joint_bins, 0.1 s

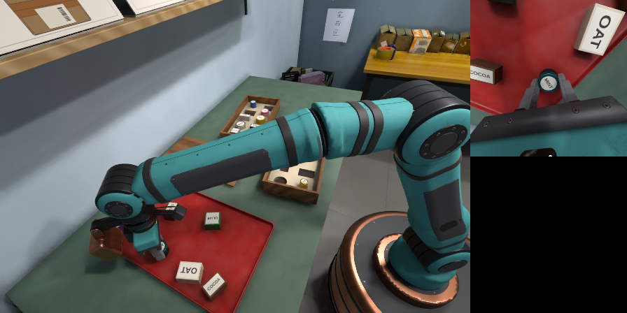R joints -18 25 78 0 77 -13, 864 253 32, 0 0 -100, -51 86 0, 38. Base. Camera 574 490 584, 20 -72 -66, -98 -20 -7

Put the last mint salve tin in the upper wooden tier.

128 128 125 128 131 128 66 128 128 128
